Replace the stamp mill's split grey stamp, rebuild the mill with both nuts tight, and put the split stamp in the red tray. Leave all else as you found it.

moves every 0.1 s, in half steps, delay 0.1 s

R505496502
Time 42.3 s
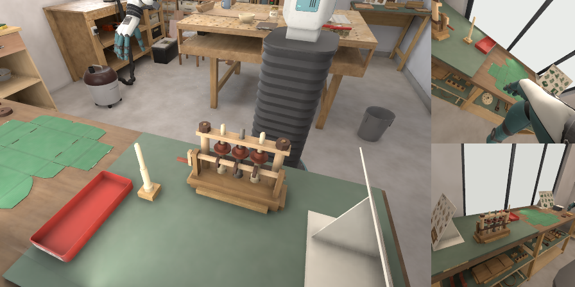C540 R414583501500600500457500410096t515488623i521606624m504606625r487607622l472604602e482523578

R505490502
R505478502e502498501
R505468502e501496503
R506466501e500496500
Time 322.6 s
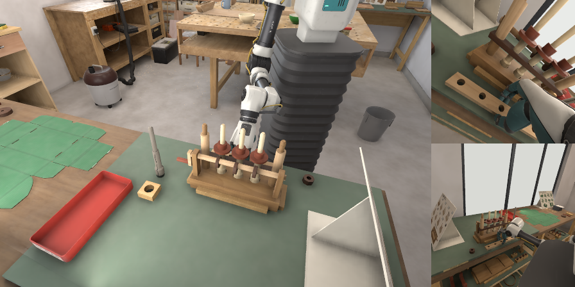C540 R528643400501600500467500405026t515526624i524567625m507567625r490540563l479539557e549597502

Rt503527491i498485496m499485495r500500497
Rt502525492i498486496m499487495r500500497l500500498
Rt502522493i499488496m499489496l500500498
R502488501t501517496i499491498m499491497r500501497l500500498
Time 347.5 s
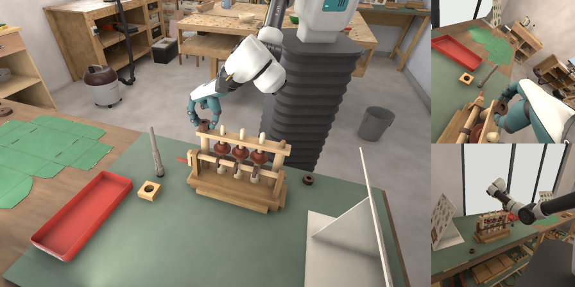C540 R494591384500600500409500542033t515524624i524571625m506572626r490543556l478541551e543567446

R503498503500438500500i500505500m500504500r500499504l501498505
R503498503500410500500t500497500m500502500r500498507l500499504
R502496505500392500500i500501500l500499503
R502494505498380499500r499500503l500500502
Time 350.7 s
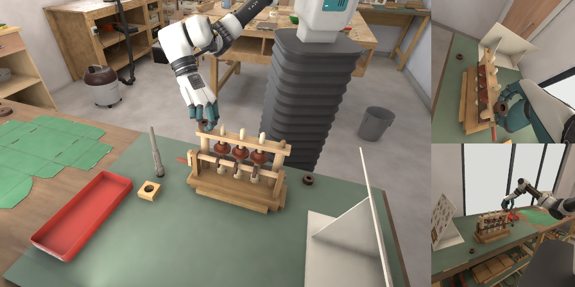C540 R493591384500600500543500410026t515527624i524567625m506569625r490540558l479541552e503562479

R504498502500598500500t501518495i498489497m500489497r499501499l500501499
R504498502500606500500t501517496i498490498l500501499
R504498502499612502500t501513496i499493498m500492497r500501499
R502498501499614502500t501511497i499494498r500502499
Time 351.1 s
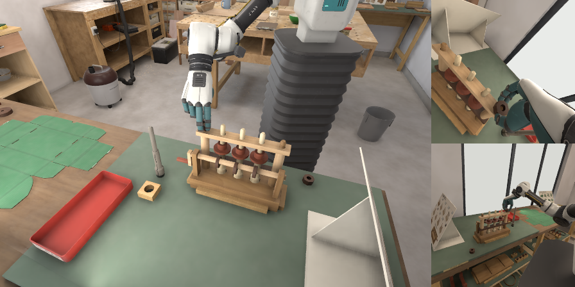C540 R494591384500600500474500403027t515526624i524567626m506569625r490541557l478542551e510572482

R502498501500616500500t501509498i499495499m500493498
R502498501502618501500i499494499
R504498502502624501500t501516496i498491498m500491498
R504498502502626501500t501518495m499491497
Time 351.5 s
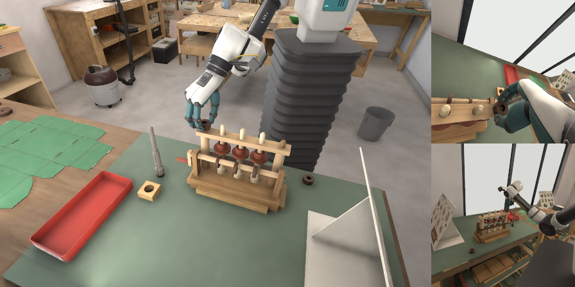C540 R493592383501600499407500462027t515526624i524566626m507568625r490543556l478542551e531579466

R504498502502624501500t501517495
R503498503502614501500t501515496i499493498m499492497
R503498503502598501500t500513497m500493498
R503498503503570499500t500506499i500497499m500496499
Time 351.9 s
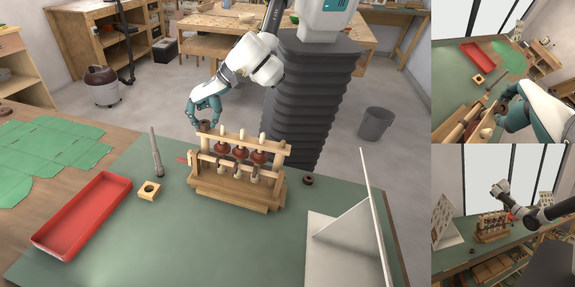C540 R493592383500600499404500528027t515526624i524566625m506568625r490543556l478542551e542570449

R503498503503536499500t500499500i499500500m501500500
Rt500498500i500502500m500502500
R505498504500496500500t500496500i499504500m500504500
R505498502500474500500t500493500i500509500m499507500r500499502l500499502
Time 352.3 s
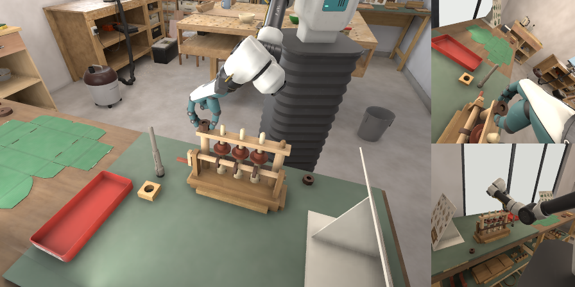C540 R493592384500600500409500542032t515523624i524569626m506571625r490543556l478542551e543567446

R504496502500444500500t500494500i499508500m500506500r500499504l501498503
R501496503500416500500t500497500m500503500l501498506
R500496504500396500500i500501500r500499506l500499503
R502496505500384500500i500499500m500499500
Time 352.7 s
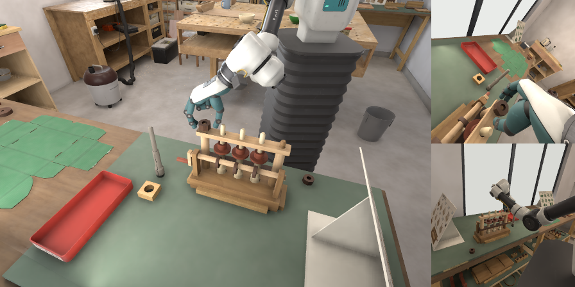C540 R494592384500600500400500492043t515518624i523577626m506576626r490541561l479540556e539576457

R502494505498380499500r500499505l500500502
R503494503498378499500i500499500r500499503
R504496502498378499500r500500502
R504496502498380499500r500500501l500500502
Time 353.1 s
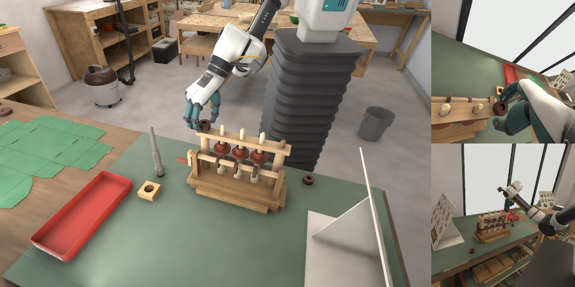C540 R493592384499600501439500421042t515518624i523576626m506575626r490540566l478540558e521578475

R503496503498382499500
R501494503499386497500
R501494503499392497500l501499501
R500492500499400497500
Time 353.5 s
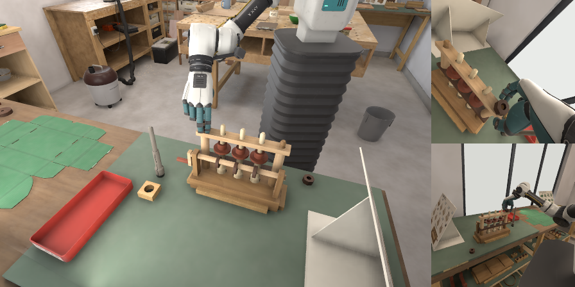C540 R493592385499600501514501401042t515518624i523576626m506575626r490540566l478539559e504566483

R498494499499402497500
R499494497501400498500
R501496498498404499500t500505500i500494500m500495500
R503496499498408499500
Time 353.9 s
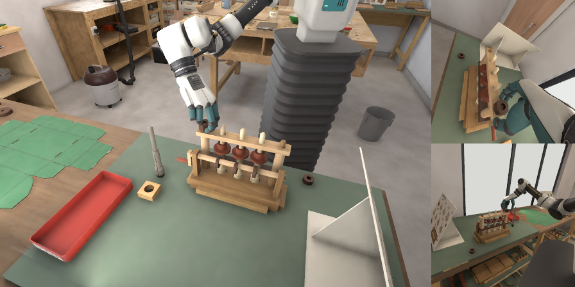C540 R493592384499600500572501431041t515519624i523575626m506574626r490540566l479539560e506560469

R504496502500430500500i500494500m500495500
R505494502500462500500t500504500i500499500m500499500
R502494505t500504500
R500494504500498500500i500496499m500497499
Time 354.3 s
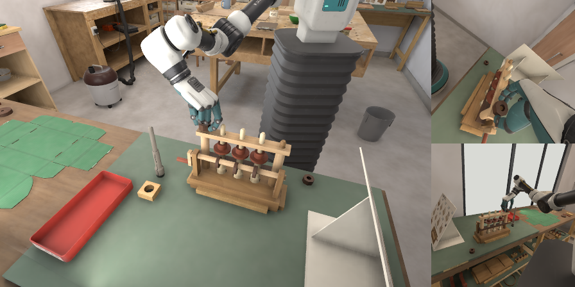C540 R493592384500600500591500458032t515524624i524570626m506571626r490540566l479539560e510555459

Rt501513497i499491498m500492498r500500498l500501498
R504496502t502520494i499487497m500488496r500500497l501500497
Rt502522493i499488497m500488496
Rt502522493i499487497m500488496r500500497l501500497
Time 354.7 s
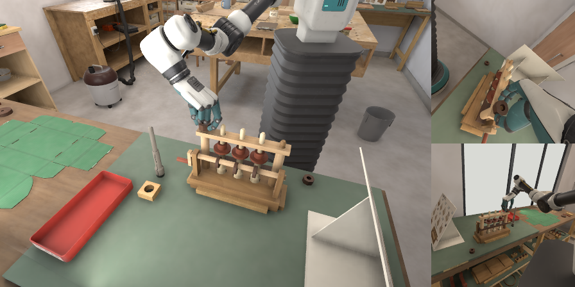C540 R493592384500600500591500458027t515526624i524567625m506568625r490540564l479539557e511554458

Rt501521493i498488497r500500497
R503496503499506502500t501519495i498489498m499489497l500500497
R500496504499534502500t501518495i498490498m499490497r500500497l500500498
R500496504500564500500t501517496i499491498m499491497l500500498
R500496504500586500500t501516496m500492497r500501497l500501498
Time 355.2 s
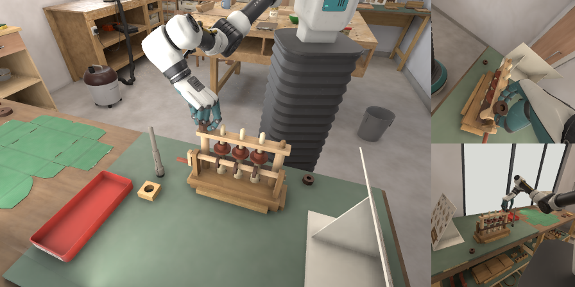C540 R493592384500600500580500440027t515526624i524567626m506568625r491540560l479539554e507558466

R502498505500596500500t501514497i499492498
R503498503500600500500t501511497i498494498m500493498r500501498l500501498
R505498504500600500500t502509498i498495498m500494498r499501498
R505498502498598499500t502507499i499495499m500495499l500501499
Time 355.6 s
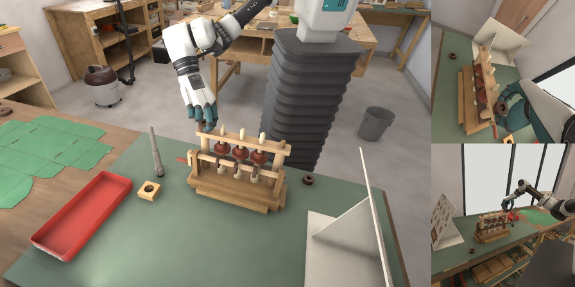C540 R493592384500600501534501406027t514526624i524568626m507569626r491541558l479540552e503564482

R504498502497604501500t502508498i499494499m500494498r499501499
R504496502500610500500t502513496i499492498m499491497r500502499l500501500
R504498502500616500500
R504498502500620500500i499491498
